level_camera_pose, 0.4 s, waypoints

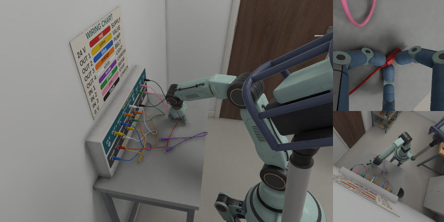R 63 826 926, 14 92 37, 98 -18 8, 14, tips 0 -13 132, 17 10 130, -10 6 132. Base. Camera 829, -1 64 77, 100 2 0
R516707481514592537598482508014t500500500i500500500m500500500 B500500500

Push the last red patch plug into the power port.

R516705482514592536598481508000t500506497i492496498m507495495
